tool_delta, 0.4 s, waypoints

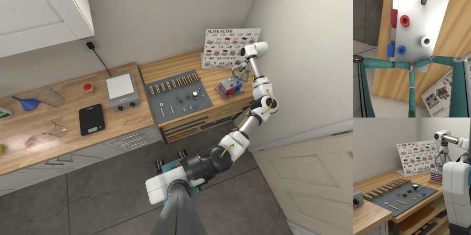R 491 893 669, 0 100 1, -14 -1 99, 16, tips 0 -14 166, 13 7 167, -13 7 167. Base. Camera 973, -1 93 36, 100 1 0

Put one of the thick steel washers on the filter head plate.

R500500500500500500505t500497500i502501500m497502500 B500500500
